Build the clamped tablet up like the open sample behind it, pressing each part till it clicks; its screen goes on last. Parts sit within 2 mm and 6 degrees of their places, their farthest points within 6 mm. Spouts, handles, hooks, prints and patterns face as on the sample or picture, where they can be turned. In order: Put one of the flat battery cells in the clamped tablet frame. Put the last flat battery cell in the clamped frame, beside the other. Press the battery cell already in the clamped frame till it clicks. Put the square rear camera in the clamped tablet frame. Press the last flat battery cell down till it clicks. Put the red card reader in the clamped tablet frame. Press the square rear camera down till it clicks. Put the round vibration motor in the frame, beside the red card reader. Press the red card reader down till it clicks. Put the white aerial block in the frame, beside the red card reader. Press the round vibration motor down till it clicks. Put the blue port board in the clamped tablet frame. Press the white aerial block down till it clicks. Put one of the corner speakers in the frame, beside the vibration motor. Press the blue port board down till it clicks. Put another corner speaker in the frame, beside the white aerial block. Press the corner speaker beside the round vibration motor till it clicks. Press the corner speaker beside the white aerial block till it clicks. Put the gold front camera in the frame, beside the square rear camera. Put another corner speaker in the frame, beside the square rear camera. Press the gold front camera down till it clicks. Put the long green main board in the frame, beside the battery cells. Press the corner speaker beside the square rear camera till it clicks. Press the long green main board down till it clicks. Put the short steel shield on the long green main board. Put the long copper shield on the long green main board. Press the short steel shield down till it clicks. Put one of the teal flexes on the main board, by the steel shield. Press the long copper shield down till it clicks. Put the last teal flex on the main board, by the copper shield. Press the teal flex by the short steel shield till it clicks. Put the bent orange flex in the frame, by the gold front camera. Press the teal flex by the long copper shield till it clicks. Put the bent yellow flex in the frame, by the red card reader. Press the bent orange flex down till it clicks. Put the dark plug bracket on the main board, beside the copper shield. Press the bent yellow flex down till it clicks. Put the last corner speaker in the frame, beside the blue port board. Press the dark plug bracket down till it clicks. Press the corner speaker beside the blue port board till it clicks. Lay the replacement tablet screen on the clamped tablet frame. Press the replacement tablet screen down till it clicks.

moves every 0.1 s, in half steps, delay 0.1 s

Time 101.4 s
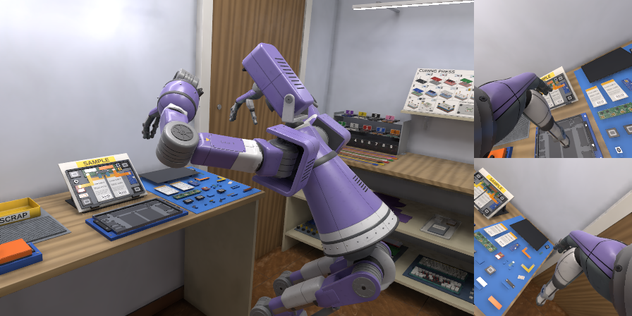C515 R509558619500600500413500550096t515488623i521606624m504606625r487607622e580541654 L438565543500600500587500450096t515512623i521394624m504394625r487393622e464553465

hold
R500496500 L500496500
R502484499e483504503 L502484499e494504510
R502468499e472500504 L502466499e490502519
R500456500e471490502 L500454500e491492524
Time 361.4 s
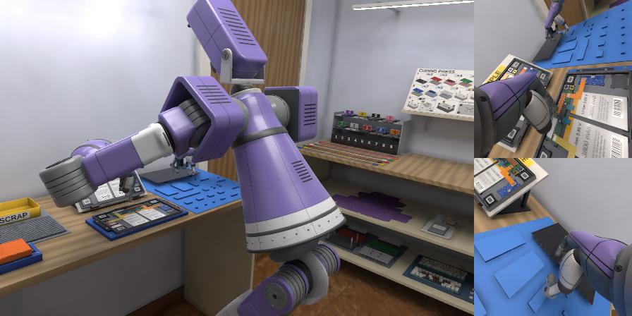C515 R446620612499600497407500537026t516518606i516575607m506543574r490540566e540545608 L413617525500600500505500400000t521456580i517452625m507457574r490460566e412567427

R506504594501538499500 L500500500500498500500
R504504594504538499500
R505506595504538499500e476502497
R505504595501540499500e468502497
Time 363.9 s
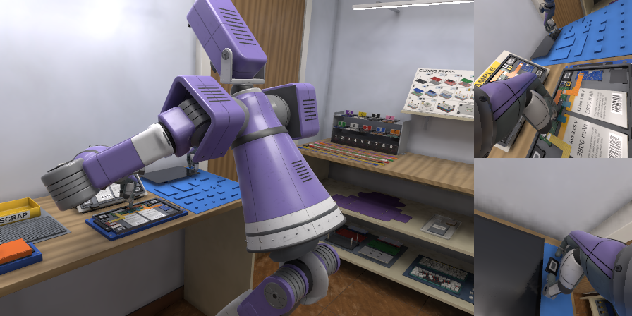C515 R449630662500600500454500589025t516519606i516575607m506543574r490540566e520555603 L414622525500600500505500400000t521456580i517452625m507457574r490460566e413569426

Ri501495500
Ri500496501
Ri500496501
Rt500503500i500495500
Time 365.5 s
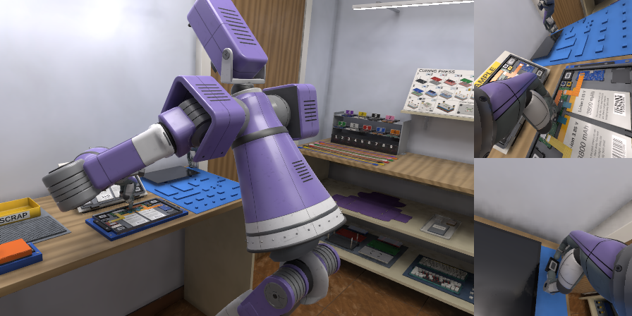C515 R449626662500600500454500589017t517524607i517568609m506544567r490541559e521552604 L413623526500600502505502400000t521456580i518456623m507457574r490460566e413570427

Li499495502
R497498500 Li499494502
Li499493502
hold
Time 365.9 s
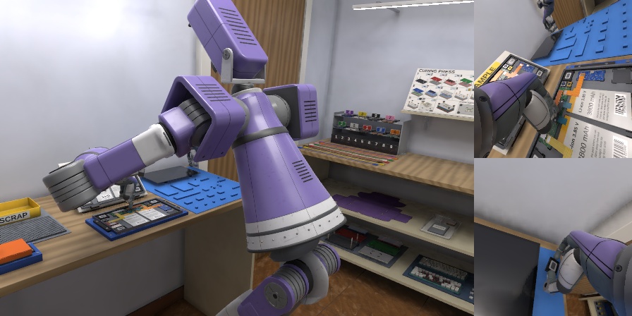C515 R449625662500600500453500588017t517524607i517568608m506545566r490541559e522552604 L413623526500600502505502400000t521456580i518457623m507457574r490460566e413570427

Li499494502
Li499493502
hold
R497500503 Li499492503
Li498491503
hold
R497502500 Li498489503
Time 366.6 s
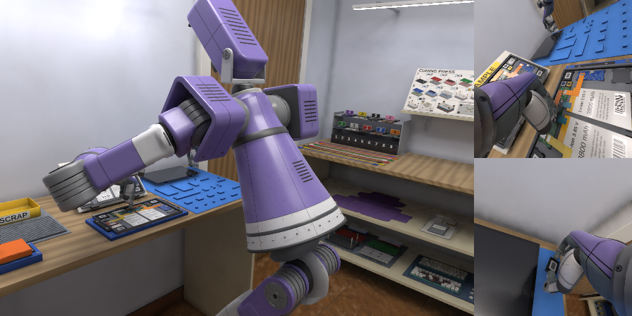C515 R449624663500600500453500588017t517524607i517568608m506545566r490541559e522552604 L413623526500600502505502400000t521456580i518456623m507457574r490460566e413570427

Li498487504
R498500489500496500500e507490505 L502514490
R497500473500488500500 L502486490i498488503
R496498450499478499500 L500462473i498488503
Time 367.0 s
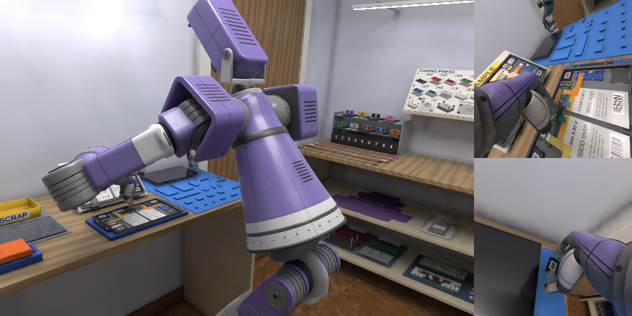C515 R449624661500600500451500587017t517524607i517568608m506545566r490541559e522551604 L414623525501600501505501400000t521456580i517452625m507457574r490460566e413569426

R498496426497470500500 L496448442i499497501
R496494409497462500500 L493454409i500503499
R497496404497460500500 L494472398i501505499
R494498403497460500500e532486506 L495482411i501505499
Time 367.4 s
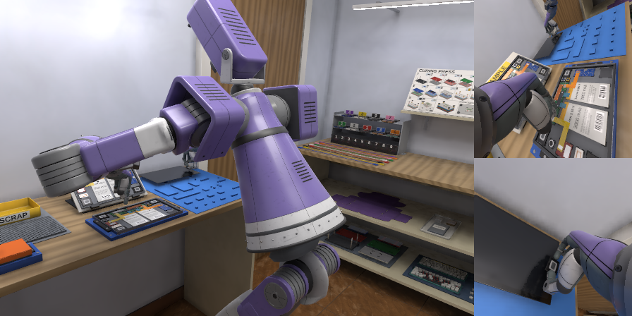C515 R448624646500600499433501574017t517524607i517568608m506545566r490541559e531548606 L413614512500600501505501400000t521456580i516446626m507457574r490460566e414558416

R495498402496460498500 L494488430i501504499
R497498404497460497500 L498494459i501504499
R497498404497458497500 L498498483
R495498402497458497500
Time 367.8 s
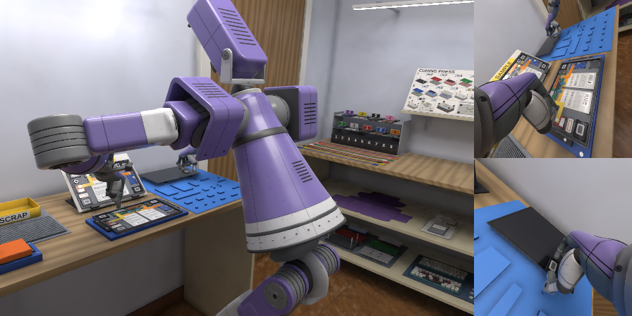C515 R447623626502600499415502552017t517524607i517568608m506545566r490541559e537546607 L412612499500600501505501400000t521456580i517451625m507457574r490460566e419540405

R495498402496458498500
R495498402499460499500e496488501
R497498404499460499500e490488501
R494494403497460497500
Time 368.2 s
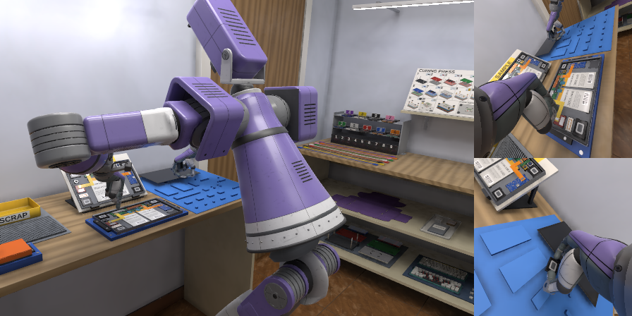C515 R446622605503600499403504525017t517524607i517568608m506545566r490541559e538545608 L412612499501600500505500400000t521456580i518452625m507457574r490460566e419540405

R494496403497460497500
R494496403497460497500
R495498402499458499500
R497498401499458499500
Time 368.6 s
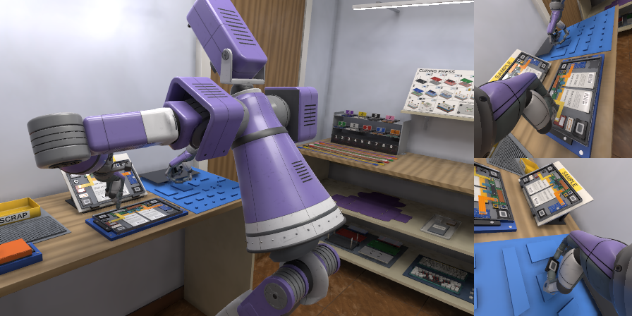C515 R446622588505600499400505500017t517524607i517568608m506545566r490541559e534544607 L412612499501600500505500400000t521456580i518452625m507457574r490460566e419540405

R500498401499460499500e461492495
R502498404499460496500e456490493
R504498402500460497500e455494492
R508498404500460497500
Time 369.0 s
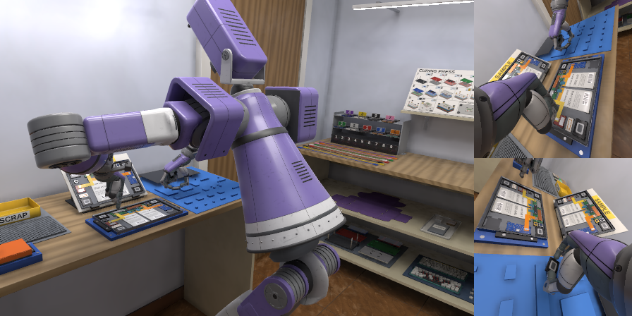C515 R446621565507600501406507468017t517524607i517568608m506545566r490541559e527543606 L412612499501600500505500400000t521456580i518452625m507457574r490460566e419540405

R512500406500460497500
R514500404499460499500
R514502402499460499500
R512502406500462497500
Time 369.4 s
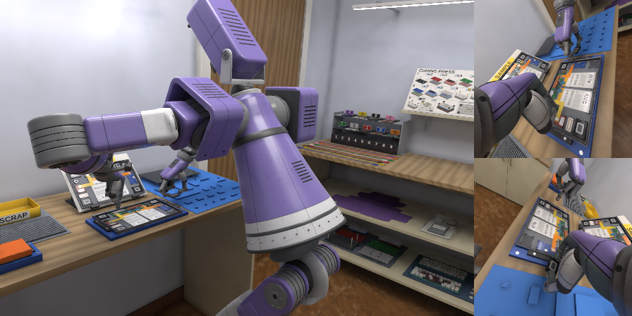C515 R448621545508600503419508442017t517524607i517568608m506545566r490541559e517543604 L412612499501600500505500400000t521456580i518452625m507457574r490460566e419540405

R512508409500462497500e438502473
R510516424500472500500e446508473
R507522445500486500500e461516478
R504522469e479520486
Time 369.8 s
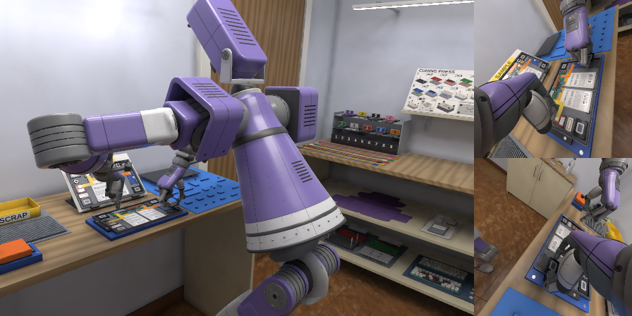C515 R450623528508600506434510425017t517524607i517568608m506545566r490541559e505544599 L412612499501600500505500400000t521456580i518452625m507457574r490460566e419540405

R501512489e495514494
hold
hold
R500502500
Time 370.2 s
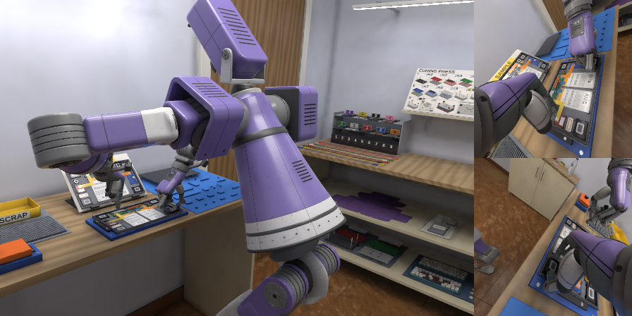C515 R450625526508599506435510425017t517524607i517568608m506545566r490541559e503547597 L412612499501600500505500400000t521456580i518452625m507457574r490460566e419540405

hold
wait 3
R501498499
hold
hold
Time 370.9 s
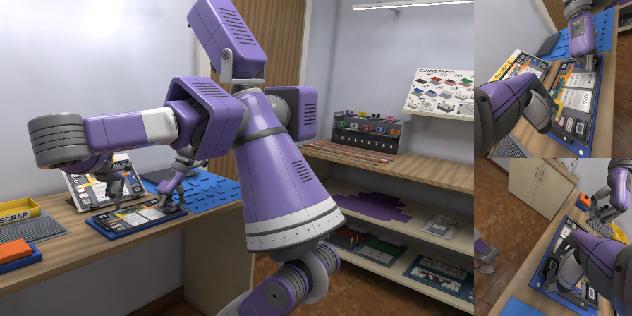C515 R451625526508599506435510425017t517524607i517568608m506545566r490541559e503547597 L412612499501600500505500400000t521456580i518452625m507457574r490460566e419540405

hold
R500504503
R500506506
R500508503500500497500
R500506500t499501499i501496498
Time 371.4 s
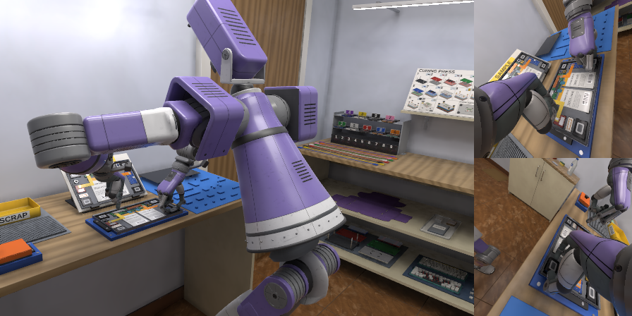C515 R451626526508599506435510425017t517524607i517568608m506545566r490541559e503548597 L412612499501600500505500400000t521456580i518452625m507457574r490460566e419540405

R500504500t499500500i500499500
Rt500499500i500501500
Rt500499500
Rt500497500i499503500
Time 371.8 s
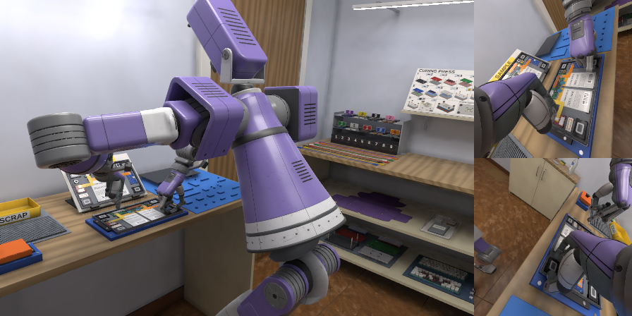C515 R451627526509599506435511425018t517524607i517568609m506545566r490541559e503548597 L412612499501600500505500400000t521456580i518452625m507457574r490460566e419540405

Rt500497500i499505500m500499503r500499503
Rt500498500m500499505r500499505
Ri500502499m500500506r500499505
Rm500500505r500500504
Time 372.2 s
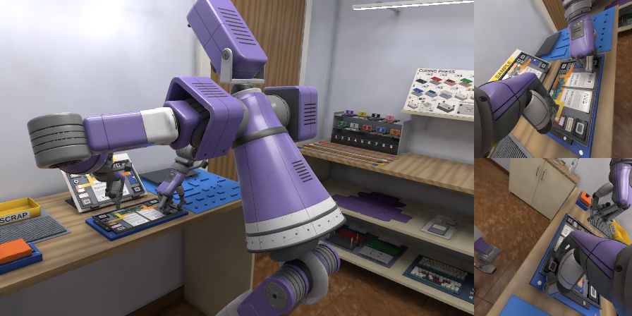C515 R451627526509599506435511425023t517521607i516573609m506544569r490541562e503548597 L412612499501600500505500400000t521456580i518452625m507457574r490460566e419540405

hold
hold
R500480500500502500500 L514502509
R501460504500506500500t499498500i499502500 L529506520
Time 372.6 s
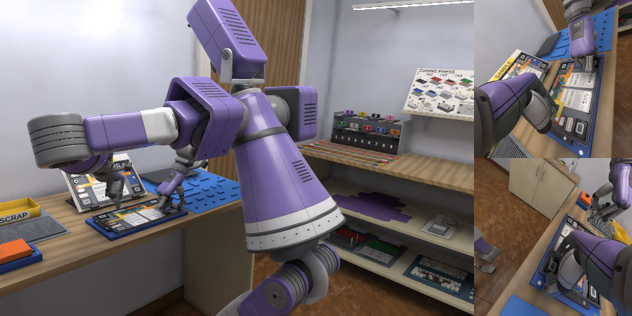C515 R451627526509599506435511425023t517521607i517573608m506544574r490541566e503548597 L412612499501600500505500400000t521456580i518452625m507457574r490460566e419540405

R505446520497518500500t498492504i498508504 L549508534
R508450539495530497500t498488511i498513512 L564510544
R512462559492538497500t499486516i499511515 L578510554
R518480570492538497500 L581510557e483586553
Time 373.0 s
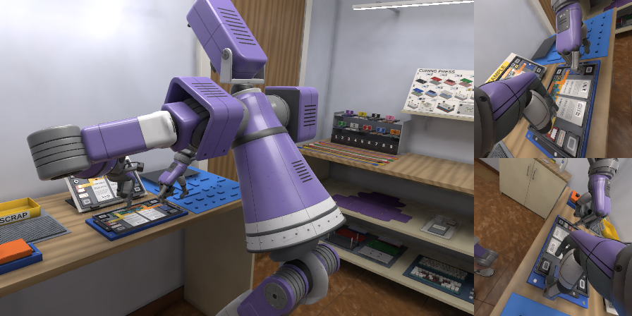C515 R451619529510599504428510431030t516516609i515579611m506544574r490541566e508543600 L419613504501600500505500400000t521456580i518452625m507457574r490460566e417548409

R520494576493538498500i501503504 L582512558
R519498575493538498500e575496521 L578512559
R519500577493538498500e577496517 L564512550
R517500573493536498500e573500512 L534506526
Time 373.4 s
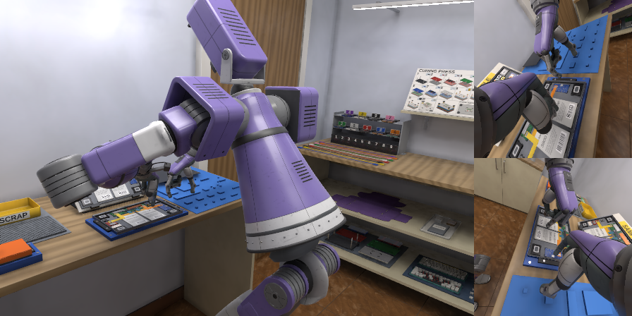C515 R455615544512599494411508455047t515504624i515589624m506544574r490541566e524542606 L437616517501600500505500400000t521456580i518452625m507457574r490460566e415567421

R512502546494522500500e545500505 L508502506
hold
hold
hold
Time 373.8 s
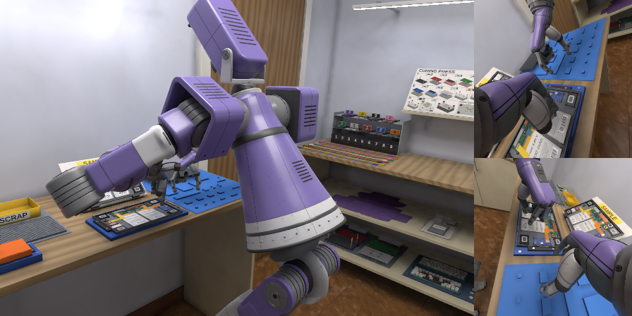C515 R458615554510599488405506470047t515504624i515589624m506544574r490541566e534542607 L442616520500600500505500400000t521456580i518452625m507457574r490460566e415573426

R506500519500502500500 L510500508500506500500
R511500539500508500500 L521500514500514500500
R514500557497518500500 L529502520499522501500
R516500563494530500500 L531504523499526501500
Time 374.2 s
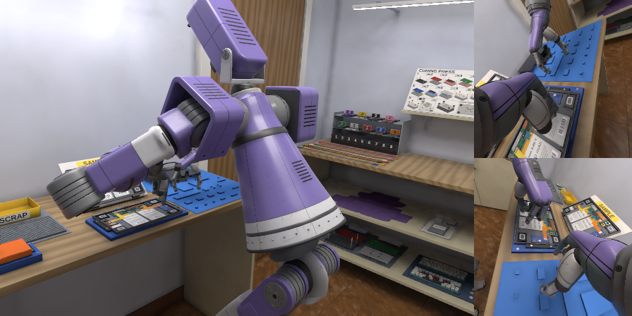C515 R459615558510599488404507472047t515504624i515589624m506544574r490541566e537542608 L443617522501600500500500400000t521456580i518452625m507457574r490460566e415574428

R518500570493536501500 L529502523500524500500
R519500569494536503500 L523502517500518500500
R519500569494536503500 L512500508500510500500
R519500569494538503500
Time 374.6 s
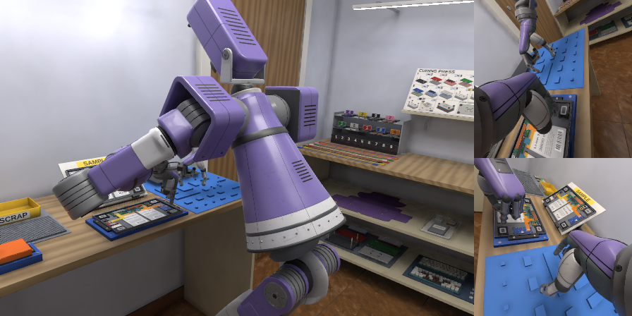C515 R462615571506598482400505495047t515504624i515589624m506544574r490541566e549542607 L449617526500600500484500401000t521456580i518452625m507457574r490460566e414578434

R519500569493538504500 L500500500
R520500570493538504500e546496491
R520500570494538503500
R518500567496536504500
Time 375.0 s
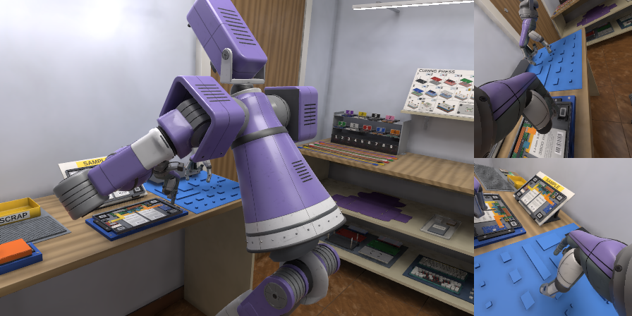C515 R466615585498597476402503521047t515504624i515589624m506544574r490541566e560542606 L449617526500600500483500402000t521456580i518452625m507457574r490460566e414578435

R519500569496536504500
R519500569497536506500
R519500566497538505500
R519500566495538507500
